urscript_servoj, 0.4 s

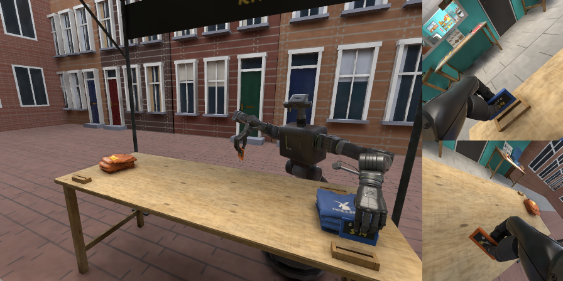R joints 129 41 -100 119 77 -85 86, 487 -139 183, 0 0 -100, 99 -16 0, 0, tips 15 37 125, 21 54 125, 3 51 125, -12 49 121, -27 50 109. L joints 101 66 -79 56 74 -63 17, 608 621 127, 5 0 -100, -90 -43 -4, 1, tips 14 -38 125, 20 -54 127, 4 -53 125, -13 -50 121, -27 -50 108. Torso joints 185. Base. Camera 1307 852 545, -50 -84 -22, -86 51 0
servoj([2.2500, 0.7241, -1.7523, 2.0742, 1.3400, -1.4830, 1.5091]) # right
rq_move(254) # right
set_thumb([0.015, 0.037, 0.125]) # right
set_index([0.021, 0.054, 0.125]) # right
set_middle([0.003, 0.051, 0.125]) # right
set_ring([-0.012, 0.049, 0.121]) # right
set_little([-0.027, 0.050, 0.109]) # right
servoj([1.7618, 1.1502, -1.3777, 0.9754, 1.2871, -1.0909, 0.2935]) # left
rq_move(254) # left
set_thumb([0.014, -0.038, 0.125]) # left
set_index([0.020, -0.054, 0.127]) # left
set_middle([0.004, -0.053, 0.125]) # left
set_ring([-0.013, -0.050, 0.121]) # left
set_little([-0.027, -0.050, 0.108]) # left
set_torso([0.185])
set_base([0.000, 0.000, 0.0000])

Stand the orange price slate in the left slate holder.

rq_move(255) # right
set_thumb([0.013, 0.060, 0.115]) # right
set_index([0.020, 0.044, 0.121]) # right
set_middle([0.005, 0.042, 0.120]) # right
set_ring([-0.012, 0.047, 0.120]) # right
set_little([-0.027, 0.049, 0.109]) # right
servoj([1.7014, 1.1546, -1.3774, 0.9802, 1.2904, -1.0322, 0.3087]) # left
rq_move(255) # left
set_thumb([0.017, -0.063, 0.115]) # left
set_index([0.019, -0.035, 0.119]) # left
set_middle([0.004, -0.050, 0.123]) # left
set_ring([-0.012, -0.047, 0.120]) # left
set_little([-0.027, -0.051, 0.108]) # left
set_base([0.000, 0.000, -0.0004])
